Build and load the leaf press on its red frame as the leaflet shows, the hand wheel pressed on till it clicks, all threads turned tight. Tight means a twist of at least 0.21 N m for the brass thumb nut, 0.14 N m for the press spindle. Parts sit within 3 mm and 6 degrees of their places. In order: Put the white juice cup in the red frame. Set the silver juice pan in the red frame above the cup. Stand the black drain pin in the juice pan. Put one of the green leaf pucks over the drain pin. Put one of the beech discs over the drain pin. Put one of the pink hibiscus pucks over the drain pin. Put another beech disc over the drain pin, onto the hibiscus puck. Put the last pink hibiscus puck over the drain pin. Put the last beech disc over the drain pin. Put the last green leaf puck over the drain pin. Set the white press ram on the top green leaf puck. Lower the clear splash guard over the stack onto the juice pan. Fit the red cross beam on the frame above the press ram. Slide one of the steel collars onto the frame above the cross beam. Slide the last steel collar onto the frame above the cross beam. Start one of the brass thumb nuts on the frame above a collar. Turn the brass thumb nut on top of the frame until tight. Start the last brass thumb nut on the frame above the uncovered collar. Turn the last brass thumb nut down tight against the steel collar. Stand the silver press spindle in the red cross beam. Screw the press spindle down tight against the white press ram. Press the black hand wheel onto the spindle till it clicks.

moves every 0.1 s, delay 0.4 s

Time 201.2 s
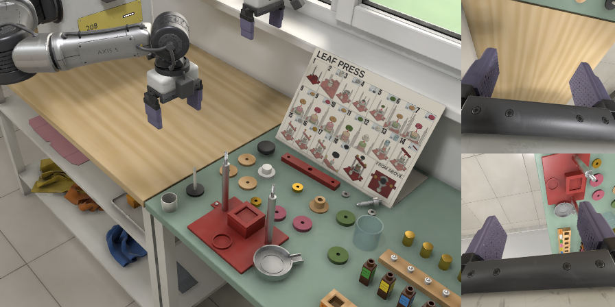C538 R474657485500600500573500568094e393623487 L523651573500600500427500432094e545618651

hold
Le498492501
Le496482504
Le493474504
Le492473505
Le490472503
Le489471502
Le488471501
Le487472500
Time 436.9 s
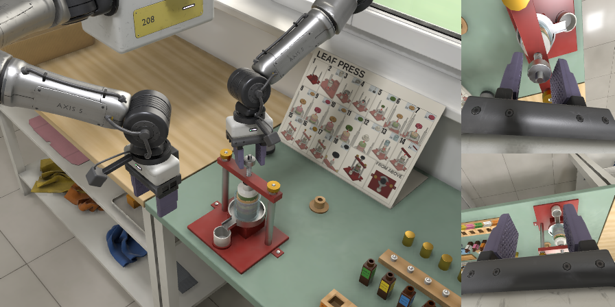C538 R469666428500600500432500573060e391595435 L514690485504599486405499469038e568605539

L500500500500448500500e500500500
L500500500500448500500
L500500500500449500500
L500501500500454500500
L500500500500465500500e500498500
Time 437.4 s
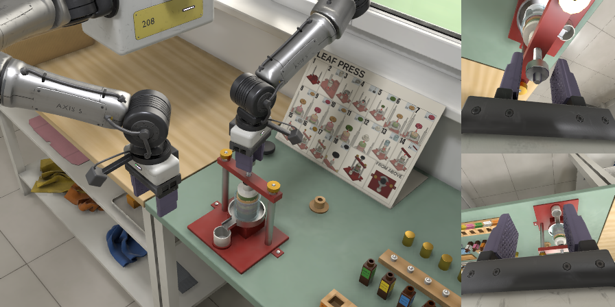C538 R469666428500600500432500573060e391596435 L514690485500600500455500411038e566608538

L500500500500477500500
L500500500500489499500
hold
hold
hold
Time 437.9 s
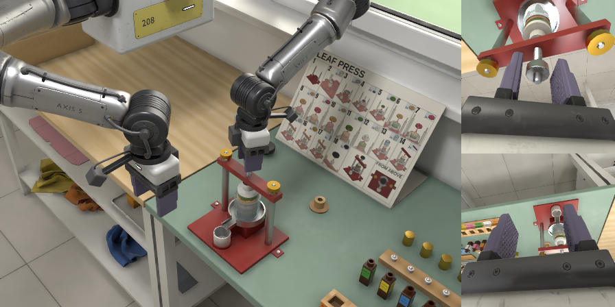C538 R469666428500600500432500573060e391595435 L514690485500600500532501405038e566608538

L500500500500501500462
L500500500500505501500
L500500500500526501500
L500500500500547500500
L500500500500558500500e499498499
L500500500500560500500
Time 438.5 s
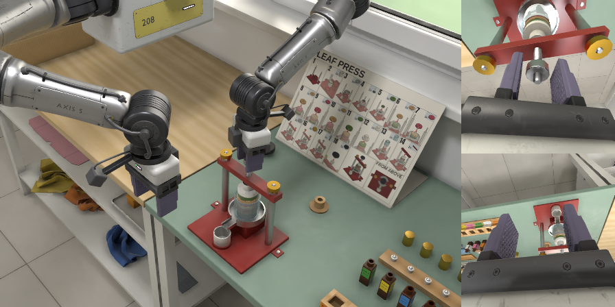C538 R469666428500600500432500573060e391595435 L514690485500600500536500407038e566608537

L500500499500560500500e499498499
L500500499500560500500
Re500501500 L500500499500561500500e499498499
L500500499500561500500
L500500499500560500500e499499499
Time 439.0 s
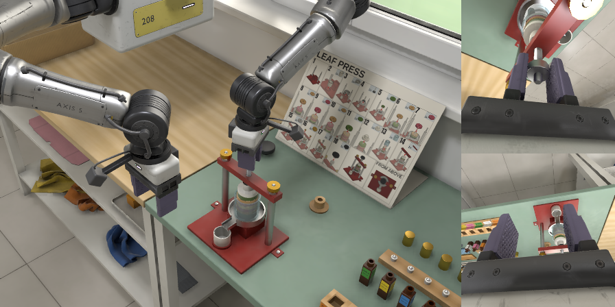C538 R469666428500600500432500573060e391595435 L514690486500600500450500413026e566608537

L500500499500560500500
Re500501500 L500500499500561500500e499498499
L500500499500561500500
L500500499500560500500e499499499
L500500499500560500500
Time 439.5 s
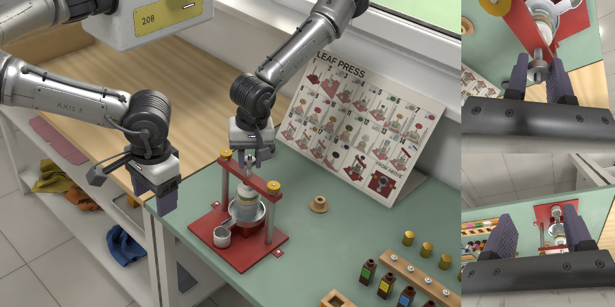C538 R469666428500600500432500573060e391595435 L514690486500600500400500506026e566607537

Re500500500 L500500499500560500500e499498499
L500500499500560500500
L500500499500561500500
Re500501500 L500500499500561500500e499499499
L500500499500560500500
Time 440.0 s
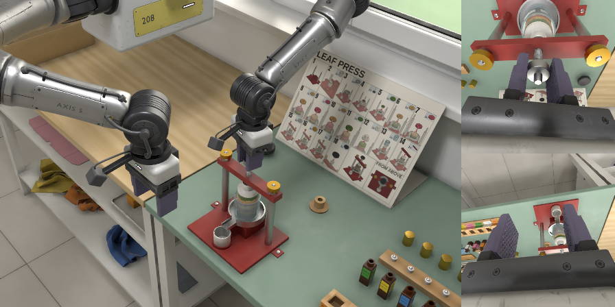C538 R469666428500600500432500573060e391595435 L514691485500600500461500592026e566607537

L500500499500560500500
L500500499500560500500e499499499
L500500499500561499500
L500500499500561499500
L500500499500560500500e499500499
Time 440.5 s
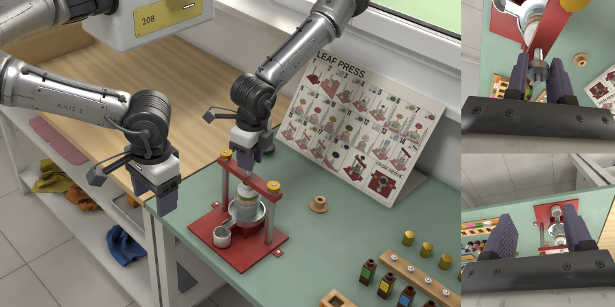C538 R469666428500600500432500573060e391595435 L514691485500600500564500577026e566607537

L500500499500560500500
L500500499500556499500
L500500499500536500500e498498499
Re498501501 L500500499500514500500
hold
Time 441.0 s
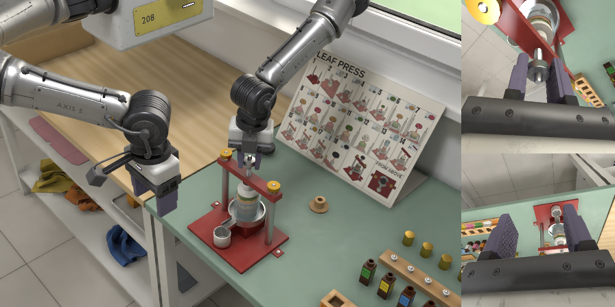C538 R469666428500600500432500573060e391595435 L514691485500600500597500477026e565607537

hold
L500500499499499500510
L500500499499494500509
L500500499500475500500
L500500499500455500500
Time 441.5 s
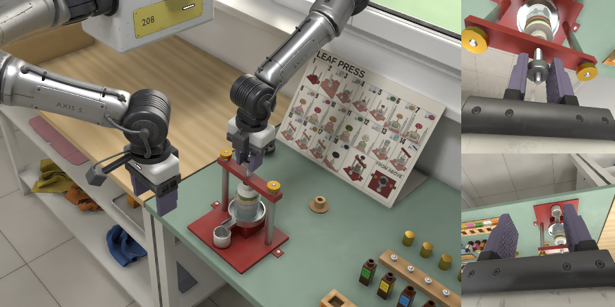C538 R469666428500600500432500573060e391595435 L514691485500600501578500438026e565606536

L500500499499445500500
L500500501500443500500e500500500
L500500501500443500500
L500500500500443499500
L500500500500443500500e500500500
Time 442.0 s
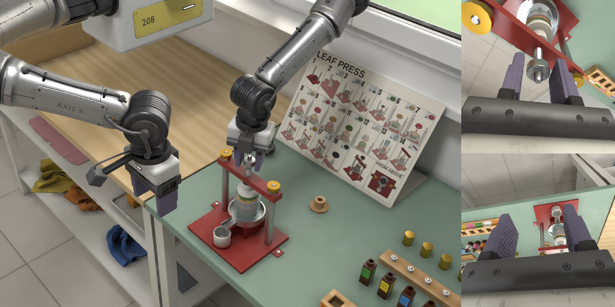C538 R469666428500600500432500573060e391595435 L514691485500600500597500477035e565606537

L500500500500443500500
L501500500500443500500
L500500500500444500500e500501500
L500500500500444500500
L500500500500443500500e499499499
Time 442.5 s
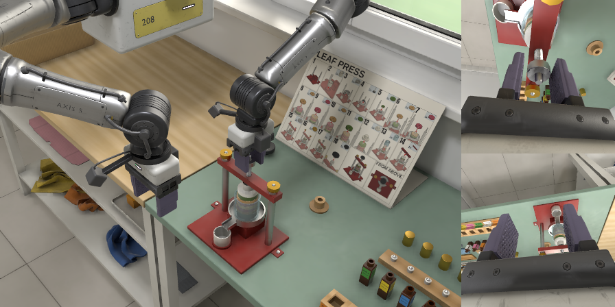C538 R469666428500600500432500573060e391595435 L514691485500600500568500573035e565607537

L500500500500443500500
L500500500500444500500e499500499
L500500500500443500500
L500500500500443500500e500501500
L500500500500443500500
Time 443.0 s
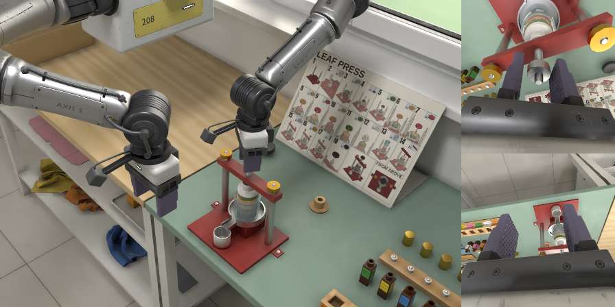C538 R469666428500600500432500573060e391595435 L514691485500600500472500596035e566607537

L500500500500443500500e500501500
L500500500500443500500
L500500500500444500500e500500500
L500500500500444500500
L500500500500443500500e500498501
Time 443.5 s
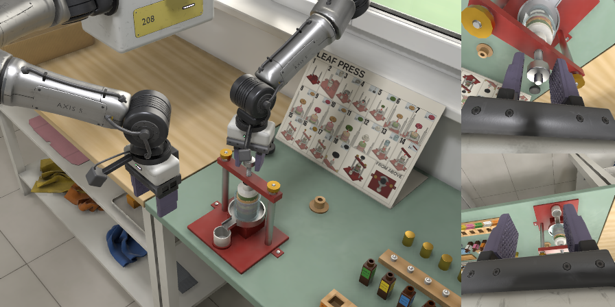C538 R469666428500600500432500573060e391595435 L514691485500600500403500524035e566608537

L500500500500443500500
L500500500500443500500
L500500500500443500500e501501501
L500500500500444500500
L499500500500444500500
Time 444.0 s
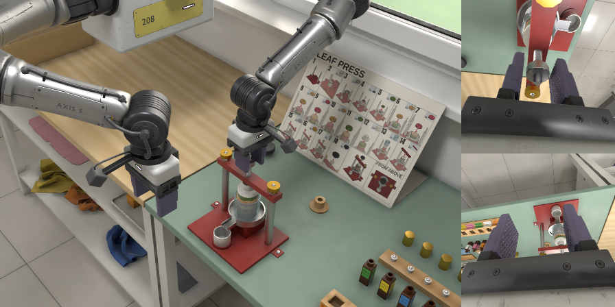C538 R469666428500600500432500573060e391595435 L514691485500600500430500428035e566608537

L500500500500447500500e500502499
L500500500500466500500
hold
L500500500500498500500
hold
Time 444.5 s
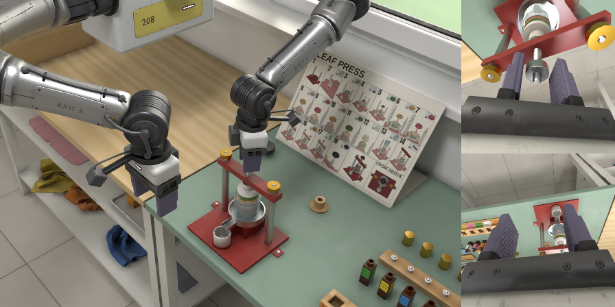C538 R469666428500600500432500573060e391595435 L514691485500600501526501403035e566609538

L500500500
L500500500500500500465
L500500500500501500500
L500500500500506500500
L500500500500526500500
L500500499499547500500e500499499
L500500499499558500500
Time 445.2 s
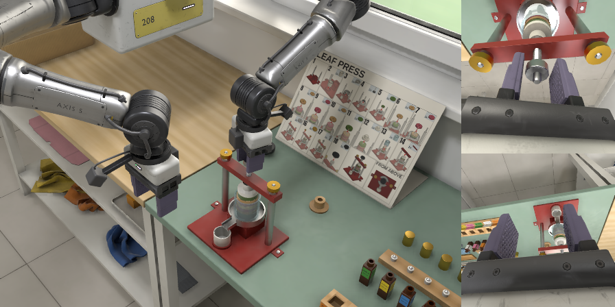C538 R469666428500600500432500573060e391595435 L514691485500600500545501411035e566609538

L500500499500560500500e500498499
L500500499500560500500
L500500499500558500500e499497500
L500500499500544500500
L500500499500529500500
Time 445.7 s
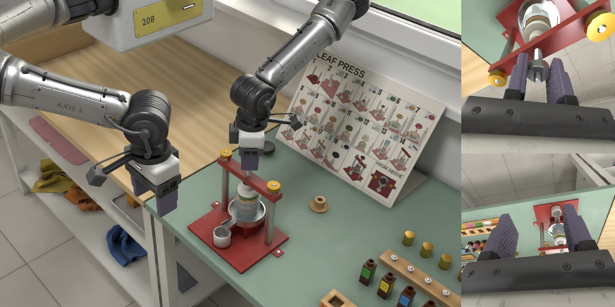C538 R469666428500600500432500573060e391595435 L514691485500600500488500401026e566609538

L500500499500522500500
L500500499500520500500e499498499
L500500499500520500500
L500500499500520500500
L500500499500520500500
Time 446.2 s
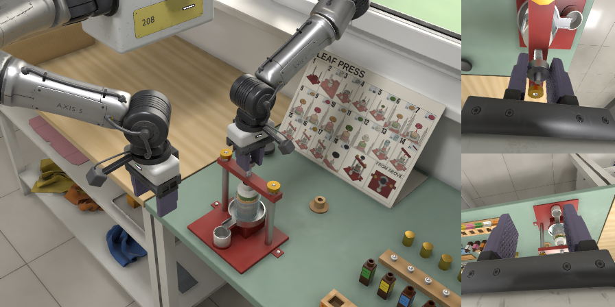C538 R469666428500600500432500573060e391595435 L514691486500600500416500445026e566608537

L500500499500520500500
L500500499500520500500
L500500499500519500500e499498499
L500500499500519500500
L500500499500523500500
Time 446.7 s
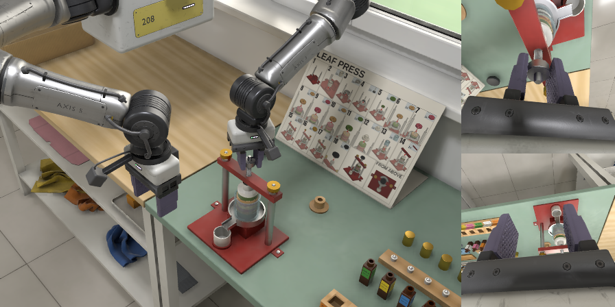C538 R469666428500600500432500573060e391595435 L514691486500600500402500479026e566608537

Re500501500 L500500499500536500500e499499500
L500500499500551500500
L500500499500558500500e499499499
L500500499500557500500
L500500499500544500500
